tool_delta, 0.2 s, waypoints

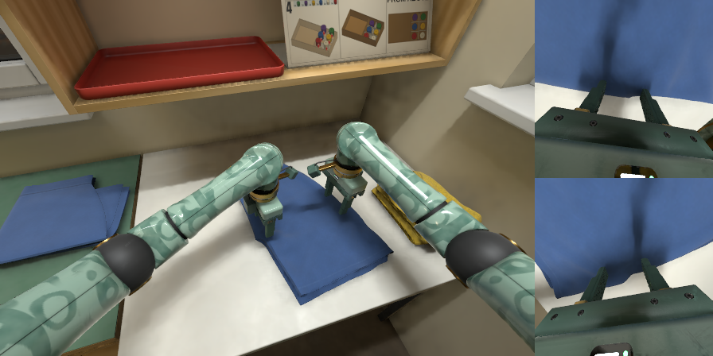R 191 510 404, 0 100 -1, -40 1 92, 60. L -9 519 341, 0 100 0, 41 0 -91, 60. Base. Head 0 46. Camera 1322, 0 72 70, 100 0 0

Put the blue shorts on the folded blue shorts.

R503515510500499500500 L500500508 B500500500
